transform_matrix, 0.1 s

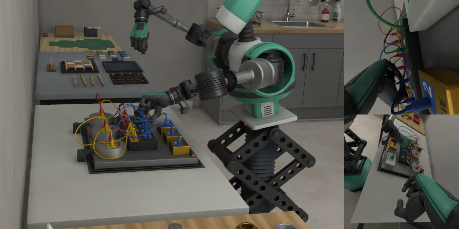R 401 -373 263, -13 -15 -98, 36 92 -19, 11, tips 17 28 106, 17 66 108, 7 43 74, -10 40 66, -22 39 59. L 501 79 87, 59 61 -53, -75 66 -8, 1, tips 18 -34 106, 19 -56 108, 7 -44 64, -10 -43 57, -21 -41 52. Base. Camera 863 1913 680, -24 -93 -29, -97 24 4
right matrix: -0.925 0.355 -0.133 0.401 0.373 0.916 -0.149 -0.373 0.069 -0.188 -0.980 0.263; gripper: 0.011; thumb: 0.017 0.028 0.106; index: 0.017 0.066 0.108; middle: 0.007 0.043 0.074; ring: -0.010 0.040 0.066; little: -0.022 0.039 0.059
left matrix: -0.302 -0.748 0.591 0.501 -0.445 0.659 0.607 0.079 -0.843 -0.080 -0.531 0.087; gripper: 0.001; thumb: 0.018 -0.034 0.106; index: 0.019 -0.056 0.108; middle: 0.007 -0.044 0.064; ring: -0.010 -0.043 0.057; little: -0.021 -0.041 0.052
base: 0.000 0.000 0.000

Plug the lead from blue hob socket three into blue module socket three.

right matrix: -0.925 0.355 -0.133 0.402 0.373 0.916 -0.149 -0.373 0.069 -0.188 -0.980 0.263; index: 0.017 0.067 0.108; middle: 0.007 0.044 0.074; little: -0.021 0.039 0.059
left matrix: -0.303 -0.748 0.590 0.501 -0.445 0.659 0.607 0.079 -0.843 -0.079 -0.532 0.083; gripper: 0.000; thumb: 0.019 -0.038 0.105; index: 0.019 -0.051 0.106
